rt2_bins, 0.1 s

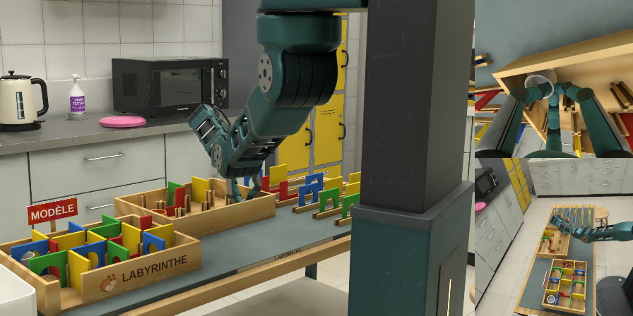R 455 -420 49, 2 -21 -98, 87 49 -9, 1, tips 0 -10 153, 7 4 153, -7 4 151. Base. Camera -377 865 486, 54 -82 -20, -83 -55 0

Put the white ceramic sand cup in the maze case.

0 128 128 129 128 128 128 244 128 127 128 129 128 128 128 128 128 128 128 128
